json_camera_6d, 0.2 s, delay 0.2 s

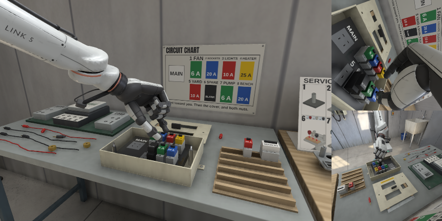R -14 67 601, 57 82 8, 33 -32 89, 24, tips 20 33 176, 22 94 178, 10 63 89, -14 60 80, -31 58 73. Base. Camera 1189, -1 -95 -30
{"arm": {"position": [-0.014, 0.067, 0.601], "rotation": [-0.754, 0.473, 0.456, 0.334, -0.321, 0.886], "gripper": 0.024, "thumb": [0.020, 0.033, 0.176], "index": [0.022, 0.094, 0.178], "middle": [0.010, 0.063, 0.089], "ring": [-0.014, 0.060, 0.080], "little": [-0.031, 0.058, 0.073]}, "base": [0.000, 0.000, 0.000]}

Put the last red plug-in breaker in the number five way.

{"arm": {"position": [0.081, 0.058, 0.610], "rotation": [-0.759, 0.468, 0.453, 0.335, -0.316, 0.888], "gripper": 0.033, "thumb": [0.022, 0.028, 0.176], "index": [0.022, 0.104, 0.178], "middle": [0.009, 0.062, 0.104], "ring": [-0.014, 0.057, 0.088], "little": [-0.030, 0.056, 0.080]}, "base": [0.000, 0.000, 0.000]}
